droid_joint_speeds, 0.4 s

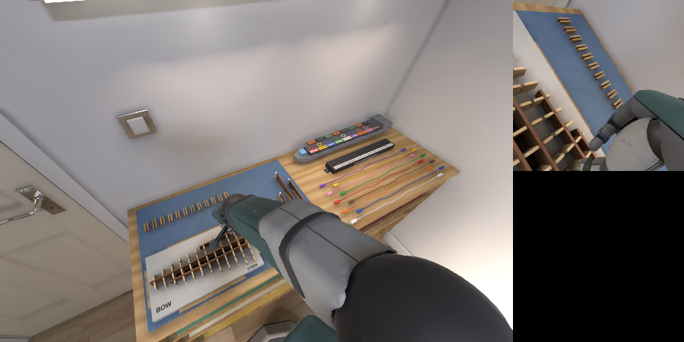R joints -85 24 112 17 -9, 98 521 935, 8 -17 -98, -4 98 -18, 3, tips 15 33 124, 16 60 125, 6 42 72. Torso joints 613. Base. Head 52 49. Camera -11 234 1562, 41 52 -75, 78 -62 0

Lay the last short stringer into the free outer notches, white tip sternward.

[0.28, 0.37, -0.70, 0.85, -1.23, 0.96, 0.000, 0.000, 0.000, 0.000, 0.000, 0.000, 0.000, 0.003, 0.003, 0.000, 0.000, 0.000, 0.000, 0.00, 0.00]
